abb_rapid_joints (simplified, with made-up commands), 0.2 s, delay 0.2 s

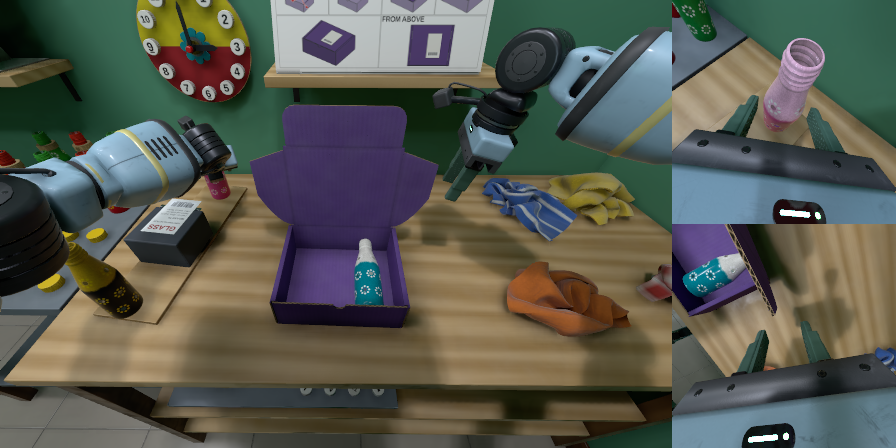R joints 130 37 -86 77 99 -89 -37, 622 -216 972, 9 18 -98, 98 -21 5, 46. L joints 121 21 -106 44 -126 54 -108, 826 331 879, 67 37 -65, 48 -88 -1, 69. Torso joints 344. Base. Head 0 43. Camera 218 0 1250, 73 0 -68, 0 -100 0
T_ROB_R: MoveAbsJ [130.1,37.1,-86.5,77.4,99.2,-89.1,-36.8], v10, fine, tool0;
T_ROB_R: g_MoveTo 45.9;
T_ROB_L: MoveAbsJ [121.5,20.7,-106.5,44.4,-126.1,53.8,-108.0], v10, fine, tool0;
T_ROB_L: g_MoveTo 68.8;
Set_torso [344.3];
Set_base [0.0,0.0,0.0];
Set_head [0.0,43.1];

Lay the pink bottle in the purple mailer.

T_ROB_L: MoveAbsJ [117.5,14.2,-104.7,28.4,-122.5,47.7,-116.4], v400, fine, tool0;
Set_head [-0.1,43.0];
